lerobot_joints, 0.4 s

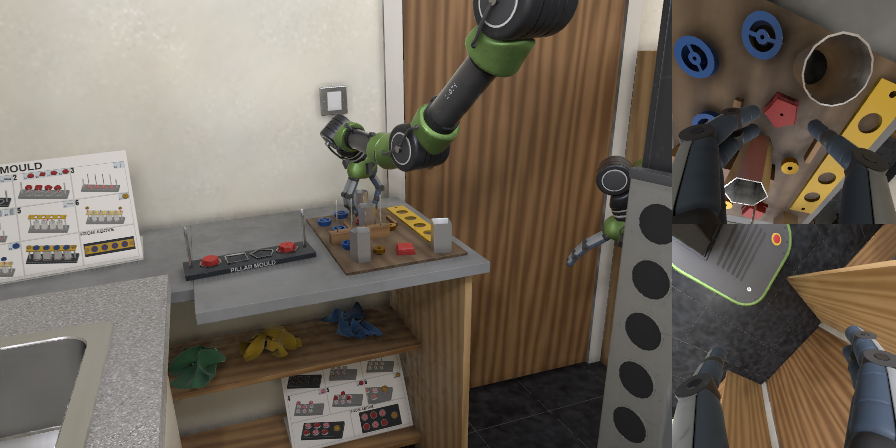R joints -37 -43 129 -4 -108 -2, 180 -160 824, 26 16 -95, 72 62 30, 126, tips 0 -75 146, 12 74 147, -12 74 147. L joints 4 39 55 40 -93 93, 696 195 917, 0 -1 -100, 9 -100 0, 52, tips 0 35 145, 12 -34 146, -12 -34 146. Torso joints 678. Base. Camera -605 881 1384, 86 -39 -33, -43 -90 -6
{"right_j1.pos": -37.4, "right_j2.pos": -42.5, "right_j3.pos": 128.9, "right_j4.pos": -3.5, "right_j5.pos": -108.5, "right_j6.pos": -2.3, "right_grip.pos": 100, "right_thumb_x.pos": 0.0, "right_thumb_y.pos": -74.9, "right_thumb_z.pos": 145.6, "right_index_x.pos": 11.5, "right_index_y.pos": 73.7, "right_index_z.pos": 146.7, "right_middle_x.pos": -11.5, "right_middle_y.pos": 73.7, "right_middle_z.pos": 146.7, "left_j1.pos": 4.3, "left_j2.pos": 39.2, "left_j3.pos": 55.2, "left_j4.pos": 40.4, "left_j5.pos": -92.9, "left_j6.pos": 93.3, "left_grip.pos": 42, "left_thumb_x.pos": 0.0, "left_thumb_y.pos": 35.3, "left_thumb_z.pos": 145.2, "left_index_x.pos": 11.5, "left_index_y.pos": -34.2, "left_index_z.pos": 146.4, "left_middle_x.pos": -11.5, "left_middle_y.pos": -34.2, "left_middle_z.pos": 146.5, "t1.pos": 677.5, "forward.pos": 0.0, "left.pos": 0.0, "turn_left.pos": 0.0}

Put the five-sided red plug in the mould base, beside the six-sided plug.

{"right_j1.pos": -37.4, "right_j2.pos": -42.5, "right_j3.pos": 128.9, "right_j4.pos": -3.5, "right_j5.pos": -108.5, "right_j6.pos": -2.3, "right_grip.pos": 100, "right_thumb_x.pos": 0.0, "right_thumb_y.pos": -74.8, "right_thumb_z.pos": 145.6, "right_index_x.pos": 11.5, "right_index_y.pos": 73.6, "right_index_z.pos": 146.8, "right_middle_x.pos": -11.5, "right_middle_y.pos": 73.6, "right_middle_z.pos": 146.8, "left_j1.pos": 4.2, "left_j2.pos": 39.3, "left_j3.pos": 53.7, "left_j4.pos": 39.9, "left_j5.pos": -92.1, "left_j6.pos": 92.0, "left_grip.pos": 41, "left_thumb_x.pos": 0.0, "left_thumb_y.pos": 34.3, "left_thumb_z.pos": 145.2, "left_index_x.pos": 11.5, "left_index_y.pos": -33.2, "left_index_z.pos": 146.4, "left_middle_x.pos": -11.5, "left_middle_y.pos": -33.2, "left_middle_z.pos": 146.5, "t1.pos": 677.5, "forward.pos": 0.0, "left.pos": 0.0, "turn_left.pos": 0.0}
